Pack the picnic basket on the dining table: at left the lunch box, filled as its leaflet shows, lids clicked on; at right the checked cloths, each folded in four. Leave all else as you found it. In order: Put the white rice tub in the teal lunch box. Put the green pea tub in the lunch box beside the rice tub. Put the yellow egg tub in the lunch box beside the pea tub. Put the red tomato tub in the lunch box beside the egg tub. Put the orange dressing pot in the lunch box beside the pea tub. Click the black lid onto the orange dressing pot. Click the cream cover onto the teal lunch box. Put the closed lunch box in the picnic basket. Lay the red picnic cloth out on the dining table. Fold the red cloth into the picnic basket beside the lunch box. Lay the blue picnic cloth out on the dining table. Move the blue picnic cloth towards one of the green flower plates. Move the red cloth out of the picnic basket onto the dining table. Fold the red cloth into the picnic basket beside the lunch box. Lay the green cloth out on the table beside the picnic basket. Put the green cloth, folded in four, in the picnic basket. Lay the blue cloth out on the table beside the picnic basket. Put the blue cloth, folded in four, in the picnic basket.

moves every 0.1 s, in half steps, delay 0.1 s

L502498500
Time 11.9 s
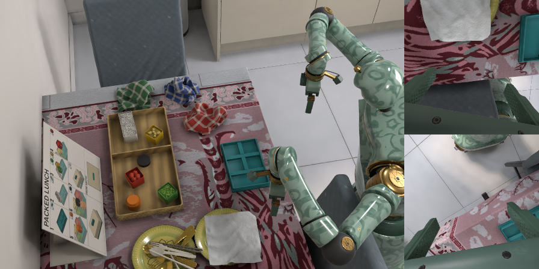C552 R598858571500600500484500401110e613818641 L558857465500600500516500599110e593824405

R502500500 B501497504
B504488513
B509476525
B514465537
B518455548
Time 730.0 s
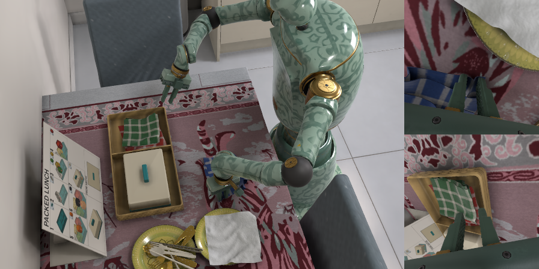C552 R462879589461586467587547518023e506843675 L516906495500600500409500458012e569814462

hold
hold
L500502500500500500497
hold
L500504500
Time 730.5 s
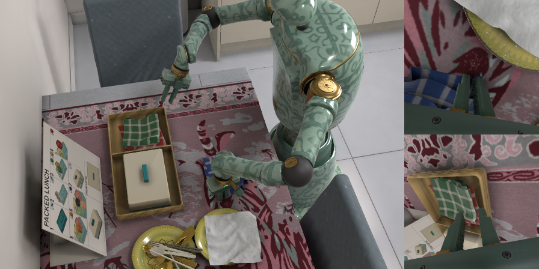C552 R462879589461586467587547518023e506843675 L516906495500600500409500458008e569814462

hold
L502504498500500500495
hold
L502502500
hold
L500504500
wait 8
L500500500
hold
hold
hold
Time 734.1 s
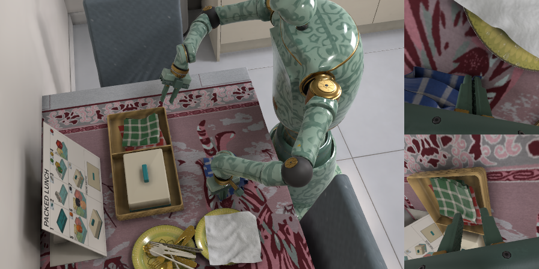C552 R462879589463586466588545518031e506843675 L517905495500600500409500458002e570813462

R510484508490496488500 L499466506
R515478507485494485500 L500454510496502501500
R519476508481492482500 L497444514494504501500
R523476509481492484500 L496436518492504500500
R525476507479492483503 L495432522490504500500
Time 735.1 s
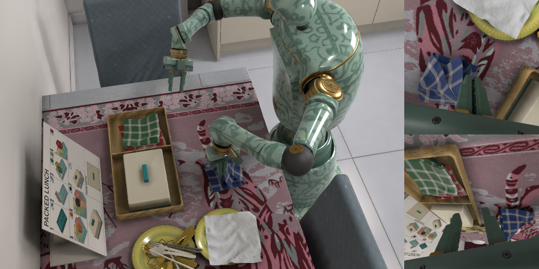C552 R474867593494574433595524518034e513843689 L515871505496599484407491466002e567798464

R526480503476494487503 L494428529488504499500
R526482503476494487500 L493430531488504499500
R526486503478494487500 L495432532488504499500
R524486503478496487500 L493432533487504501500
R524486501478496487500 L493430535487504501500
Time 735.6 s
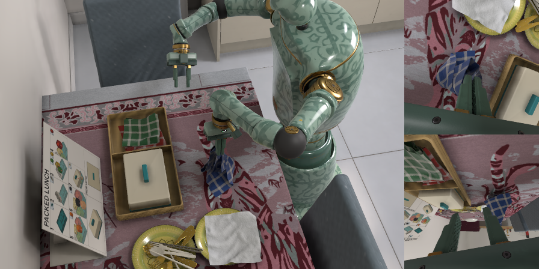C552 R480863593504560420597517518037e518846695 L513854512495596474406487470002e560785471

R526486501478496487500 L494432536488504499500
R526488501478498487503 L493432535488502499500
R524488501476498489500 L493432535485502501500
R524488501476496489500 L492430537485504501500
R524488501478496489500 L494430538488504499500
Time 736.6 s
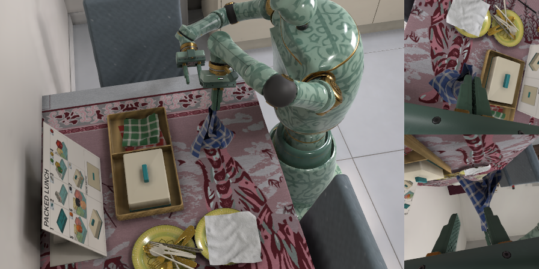C552 R492857593517522404598505519040e531858698 L509818531492588452405479478002e554759497

R515496497485498493500 L496440528487500501500
R513496497485500493500 L496440528489500502500
R511496496485500493500 L494440527489500502500
R513498499485500495500 L494440527489500502500
R511498498487500495500 L495446525489500502500
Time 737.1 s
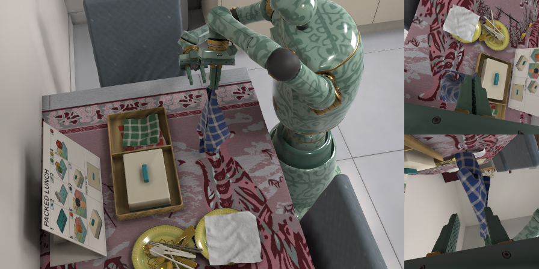C552 R495856592519507402598502519040e536863697 L508802539491582444405476480002e557748513

R509498498489500496500 L498456520491500502500
R506498499493500496500 L499466514493500503500
R506498499495500497500 L498476510496500501500
L499488506
hold
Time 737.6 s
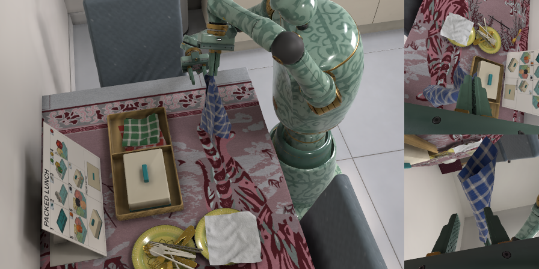C552 R497856592519500402598500519040e538866696 L507794543490579439405474481002e560745521

hold
hold
hold
L502500500
hold
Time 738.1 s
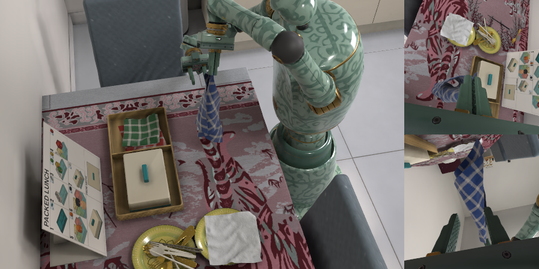C552 R497856592519500402598500519040e538866696 L507794543490579439405474481002e560745521

L502500500
hold
hold
hold
hold
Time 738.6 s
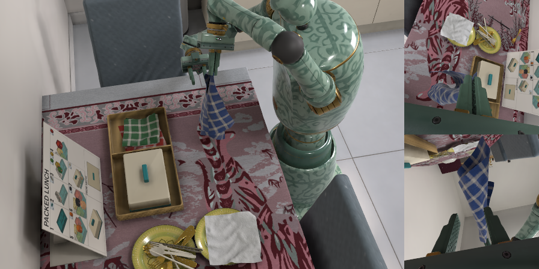C552 R497856592519500402598500519040e538866696 L507794543490579439405474481002e560745521

hold
hold
hold
hold
hold
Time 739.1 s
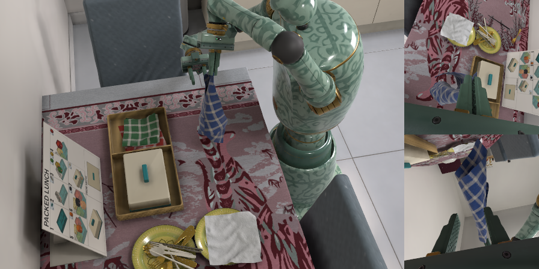C552 R497856592519500402598500519040e538866696 L507794543490579439405474481002e560745521

hold
hold
hold
hold
hold
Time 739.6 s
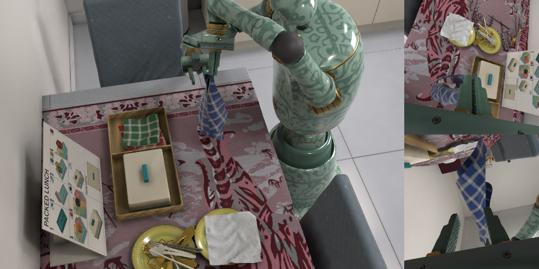C552 R497856592519500402598500519040e538866696 L507794543490579439405474481002e560745521

hold
hold
hold
hold
hold
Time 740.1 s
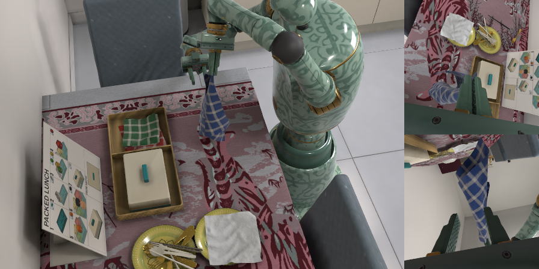C552 R497856592519500402598500519040e538866696 L507794543490579439405474481002e560745521

hold
hold
hold
hold
hold
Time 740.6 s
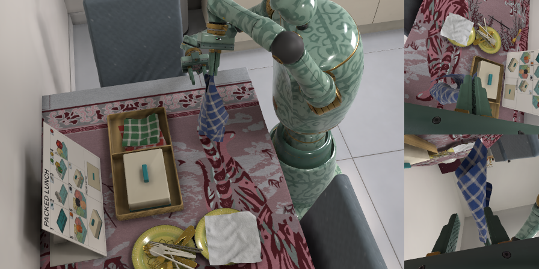C552 R497856592519500402598500519040e538866696 L507794543490579439405474481002e560745521

hold
hold
hold
hold
hold
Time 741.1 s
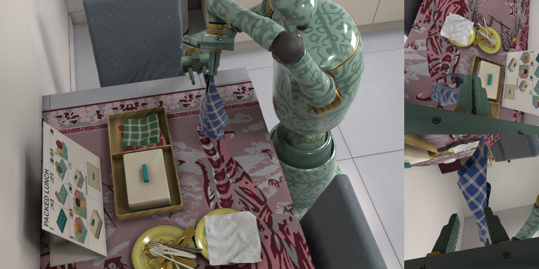C552 R497856592519500402598500519040e538866696 L507794543490579439405474481002e560745521

hold
hold
hold
hold
hold
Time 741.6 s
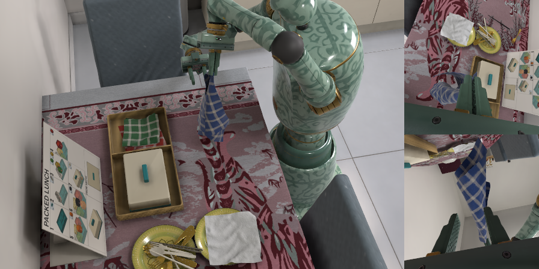C552 R497856592519500402598500519040e538866696 L507794543490579439405474481002e560745521

hold
hold
hold
hold
hold
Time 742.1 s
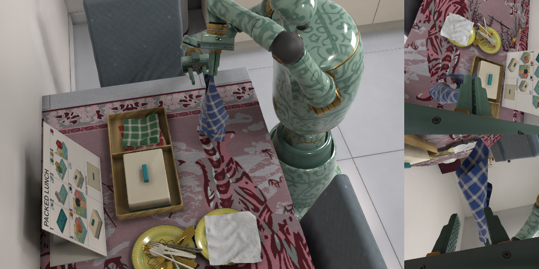C552 R497856592519500402598500519040e538866696 L507794543490579439405474481002e560745521

hold
hold
hold
hold
hold
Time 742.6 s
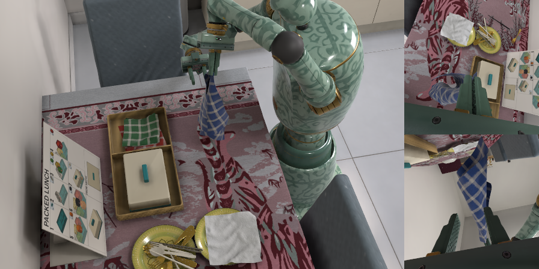C552 R497856592519500402598500519040e538866696 L507794543490579439405474481002e560745521

hold
hold
hold
hold
hold
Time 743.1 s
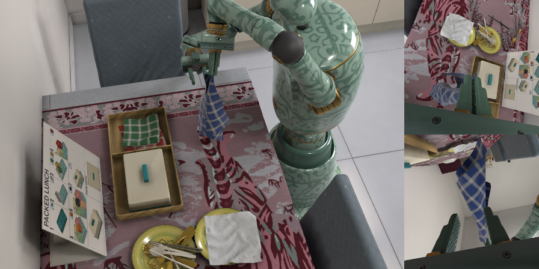C552 R497856592519500402598500519040e538866696 L507794543490579439405474481002e560745521

hold
hold
hold
hold
hold
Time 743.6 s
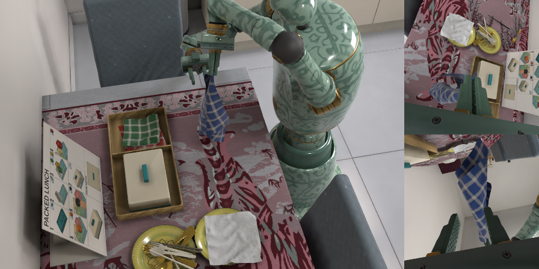C552 R497856592519500402598500519040e538866696 L507794543490579439405474481002e560745521

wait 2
R500500498500498500500 L500498500500504502500
R501500496500496500500 L500498502500510502500
R501500494502494500500 L500500500500514500500
R500500492502492502500 L498500500500520500500
R498500491502490502500 L496498499500526500500
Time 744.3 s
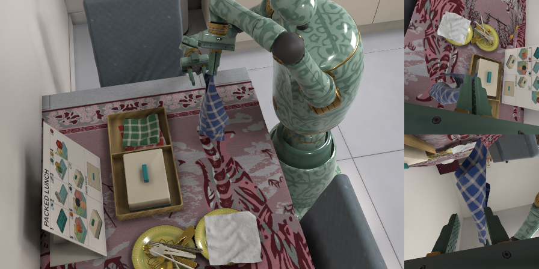C552 R497856591522501403597500522040e536866694 L507794543485579440404474489002e561745518

R498502489502488500497 L496498501500530500500e504508472
R499502487502486500500 L498498502500530500500
R499502487502486500500 L498500502498530500500e499512467
R500502490502488500500 L496498501500530500500e496516462
R500502490502488500500 L496498501500532500500
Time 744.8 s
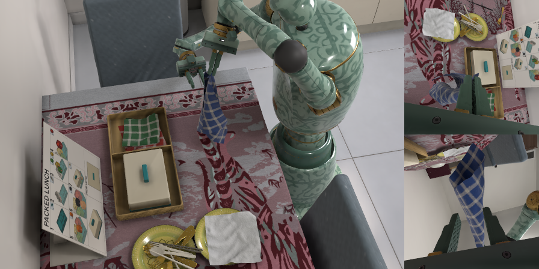C552 R496857588534502406594500534037e530865688 L506794543470579446405474515002e561747510

R499502487502488500500 L498500502500532500500
R499500487502488502500 L498500502500530502500
R500502490502488502500 L498498502500530500500
R498502489502488500500 L497498503500530500500
R499502487502486500500 L499498504500532500500
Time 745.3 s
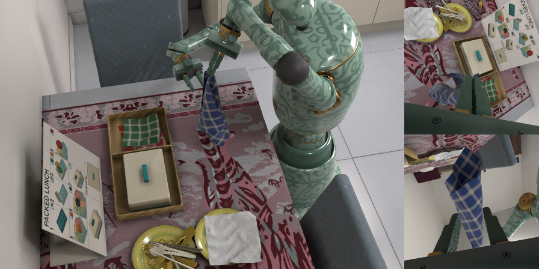C552 R495858585544504410590500544037e524864682 L505794544456579457413474542002e563750502

R501502488502486500500 L500500502500532500500
R503500486502488502500 L498500502500530500500
R503502484502488502497 L495498503500530500500
R504502482502488500500 L495498503500532500500
R506502481502488500500 L498498502500532500500
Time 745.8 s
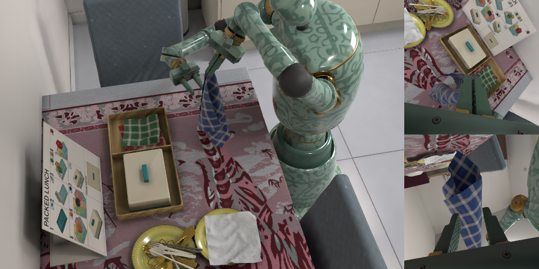C552 R495858582555506416584500555034e518861675 L503794545445579471429474565002e565754493

R509500477502488502500e489498465 L498500502500532500500
R511500478502488502500e491500463 L496500501500530500500
R508502479502488500500e491500463 L496500501500530500500
R508502479502488500500e489498463 L497498503500532500500
R509500477502488502500e490498461 L497498503500532500500
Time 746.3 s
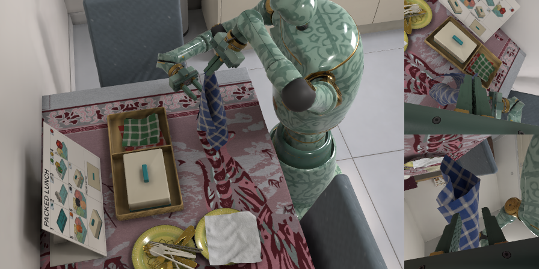C552 R497859576564507423577500564034e515861666 L502794545440579488450475583002e566760485

R511500478502488502500e492496461 L498498502500532500500
R508500479502488502500e489492465 L498498502500532500500
R508500479502488502500 L498498502502530500500
R508502479502488502500 L498500502502530502500
R508500479502488500500e492490461 L498500502500530502500
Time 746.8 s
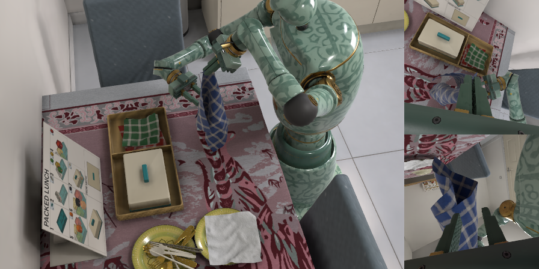C552 R499859570572509431569500572034e512859656 L501794546439579506476474594002e568767478

R508500481502490500500e495494464 L500500502500528500500
R507500485502490502500e496494471 L500498502500522500500
R504500489e497494477 L500498502500516500500
R504500493500496500500e500498482 L502498502500512500500
L502498502
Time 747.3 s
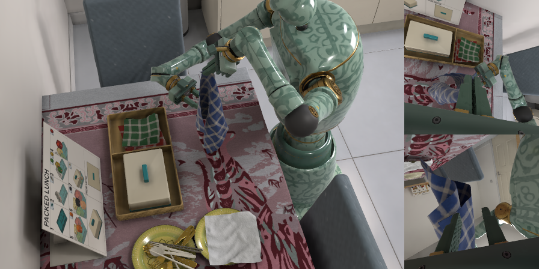C552 R501860566577511438563500578034e511857649 L501794546441579519496474597002e568771475

L502500500500502500500
hold
hold
L500498500
hold
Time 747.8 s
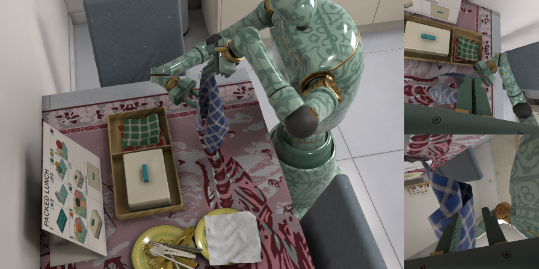C552 R501860566578511438562500578034e512857648 L501794546442579520498474597002e568771475

hold
hold
hold
hold
hold
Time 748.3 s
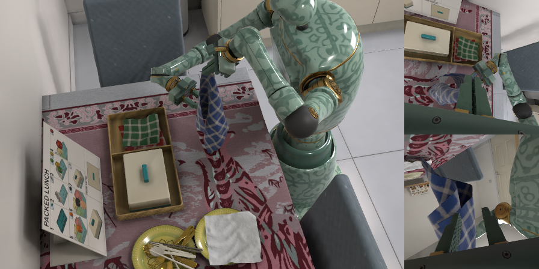C552 R501860566578511438562500578034e512858648 L501794546442579520498474597002e568771475

hold
hold
hold
hold
hold
hold
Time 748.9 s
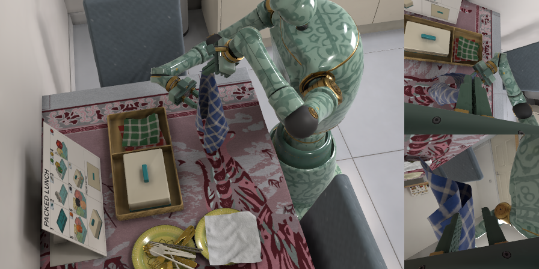C552 R501860566578511438562500578034e512858648 L501794546442579520498474597002e568771475

hold
hold
R500500502 L500498500497500503500
R497500503500502500500 L500498500496498507500
R497498505500504500500 L498500498496496509500
R494498507500504500500 L497500497495496513500
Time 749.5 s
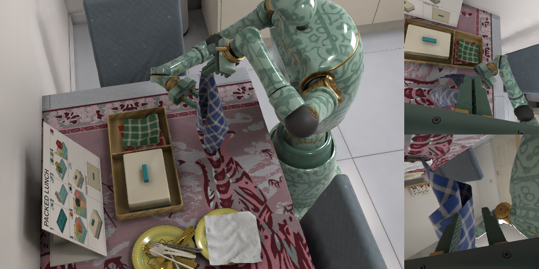C552 R500860566577511437563500577034e512858649 L500794546438577517497476597002e569771475

R492500510500506500500 L493500496492494517500
R491498512500508500500 L493500494490494520500
R491498512500508500500 L493500494490494520500
R491498512500508500500 L493498494489492522500
R492498510500508500500 L493498494489492522500
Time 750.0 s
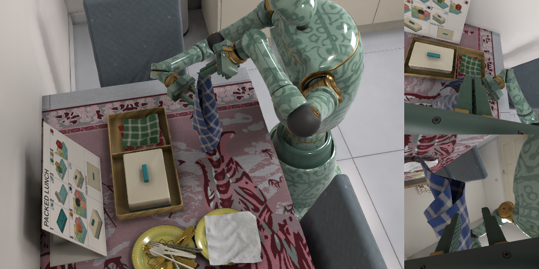C552 R498860569573511432568500573034e513859653 L498794544425565507495484599002e570770475

R491500512500508500500 L493498496490492520500
R489500512500508500500 L493498494490492520500
R489498512500508500500 L493500494490492520500
R492498510500508500500 L495500495490492520500
R491498512500508500500 L495498495489492522500
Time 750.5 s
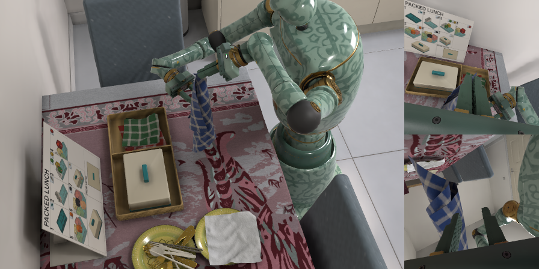C552 R495860572567511427574500568034e514861658 L496794543413550496490491599002e569767477

R491500512500508500500 L495496495489492522500
R489500512500508500500 L495498495490492520500
R489498512500506500500 L495498495490492520500
R491498512500506500500 L495498497490492520500
R492498510500508500500 L495498497492494519500
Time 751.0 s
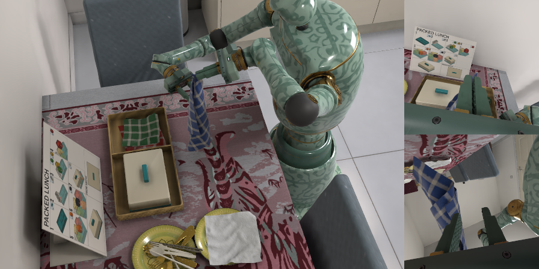C552 R492859575562511422578500562034e515862662 L494794541406531486484498599002e567763481

R494500509 L497498497493494515500
R497500505500504500500 L499500496494496511500
R497498503 L500498498496496509500
hold
R500498502
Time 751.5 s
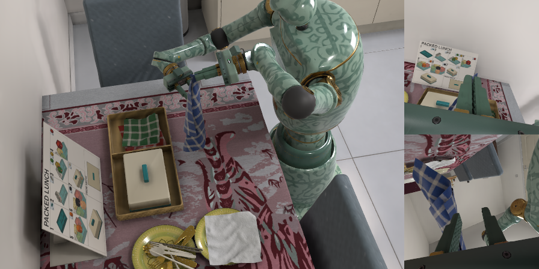C552 R491859577559511420580500560034e516862663 L493794541404520481481500598002e566761484

hold
hold
hold
hold
hold
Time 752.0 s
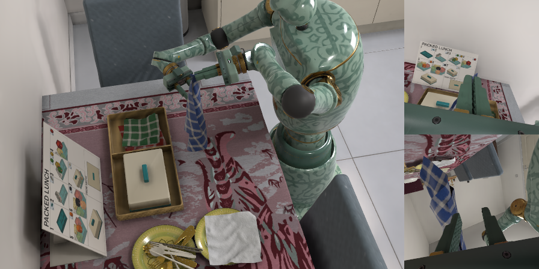C552 R491859577559511420580500560034e516862663 L493794541404521481481500598002e566761484

hold
hold
hold
hold
hold
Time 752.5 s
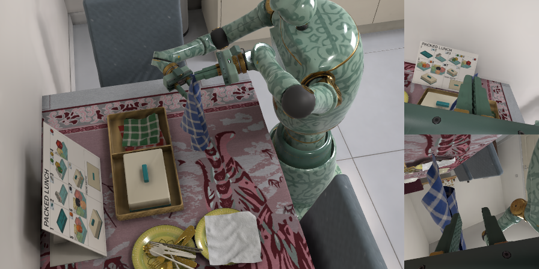C552 R491859577559511420580500560034e516862663 L493794541404521481481500598002e566761484

hold
hold
hold
hold
hold
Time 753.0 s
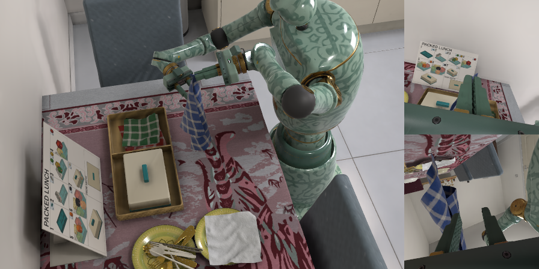C552 R491859577559511420580500560034e516862663 L493794541404521481481500598002e566761484

hold
hold
hold
hold
R501498496502502502500
R502498490505504505500
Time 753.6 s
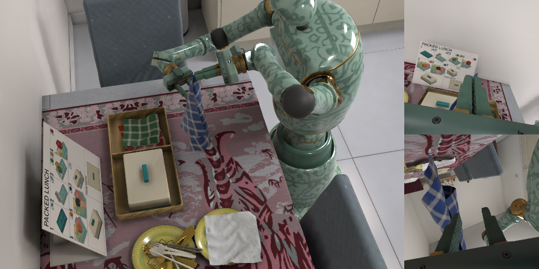C552 R491859577559511420581500559034e516862663 L493794541404521481481500598002e566761484

R502498482509506506500
R503496476511508506500
R502494472512510509500
R503494468516510512500
R504496470516510512500
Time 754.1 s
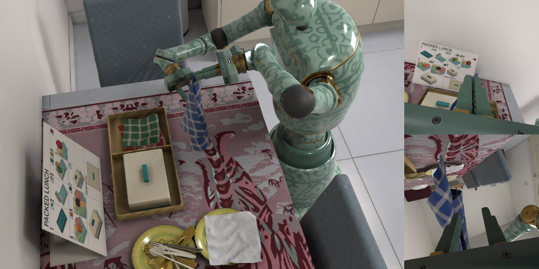C552 R491858569551526418585500552034e515861662 L493794541404521481481500598002e566761484

R503496474512508509500
R502496482509506506500
R501498488507504506500
R501498494
hold
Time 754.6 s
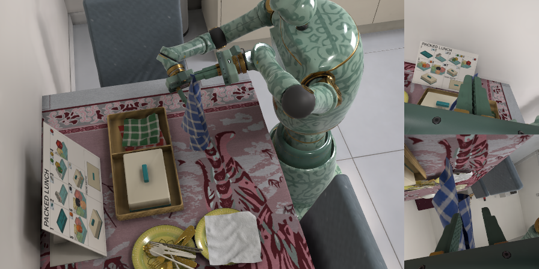C552 R491858565546534418587501549034e513860661 L493794541404521481481500598002e566761484

hold
R513504488
R523510476
R526512473
R521510476502500498500
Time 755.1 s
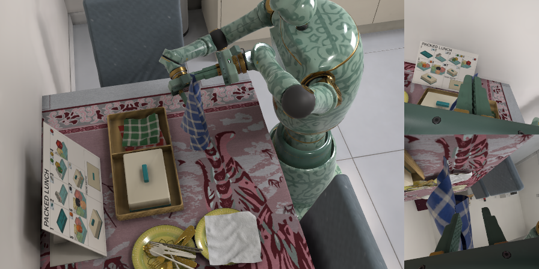C552 R495860561546534418587501549034e515862659 L493794541404521481481500598002e566761484

R517510477 L500500500498500500500
R513508478
R508508479
R504506482
R497502485
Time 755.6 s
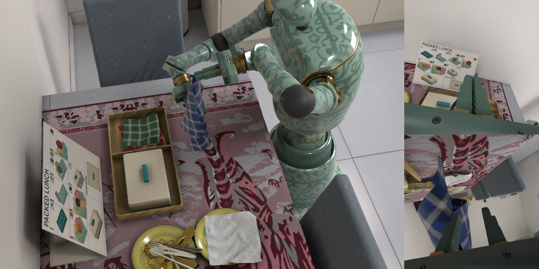C552 R497862555546534418587500549034e515863655 L493794541404521481481500598002e566761484

R490500490
R486498491
R486498491
R486498491
R488500491
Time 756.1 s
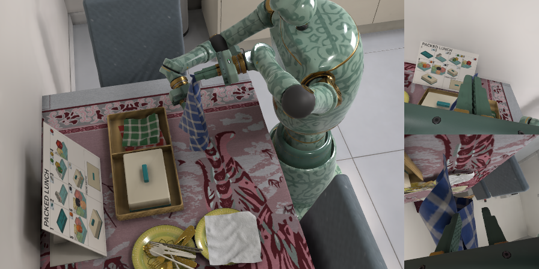C552 R494862553546534418587499549034e514861651 L493794541404521481481500598002e566761484

R493500494
hold
R500498500
hold
L502498500
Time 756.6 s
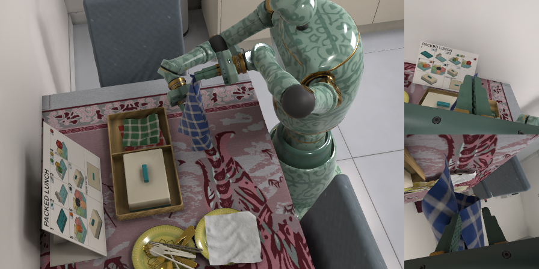C552 R493862552546534418587500549034e513860650 L493794541404521481481500598002e566761484

hold
hold
hold
hold
hold
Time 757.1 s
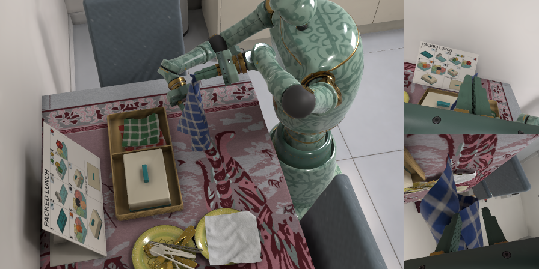C552 R493862552546534418587500549034e513860650 L493794541404521481481500598002e566761484

hold
hold
hold
hold
hold
hold
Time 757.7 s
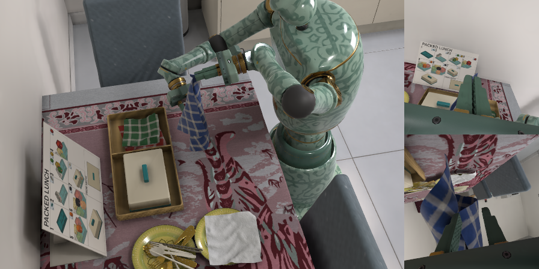C552 R493862552546534418587500549034e513860650 L493794541404521481481500598002e566761484

hold
hold
hold
hold
hold
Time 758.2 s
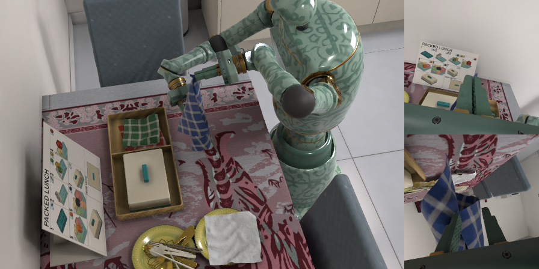C552 R493862552546534418587500549034e513860650 L493794541404521481481500598002e566761484

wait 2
R501498504 L500498500498500500500
R501496506 L500498500494498501500
R500496510 L500498502489496502500
R501494513 L500498502487496501500e502474527
R501492516 L498496500484496501500
